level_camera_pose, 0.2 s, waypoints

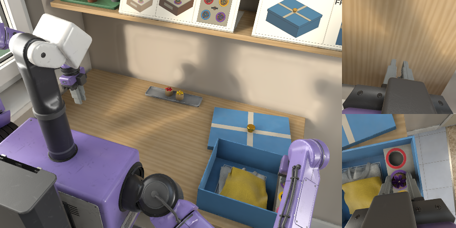R 375 753 590, 14 93 35, 93 0 -36, 34. L -351 729 964, 8 100 -3, -36 1 -93, 16. Base. Camera 841, 1 64 77, 100 -1 0
R594688398514593535593500464034 L412682491508600497464501407016 B500500500

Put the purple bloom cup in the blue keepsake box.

R594688398514593535593500464049
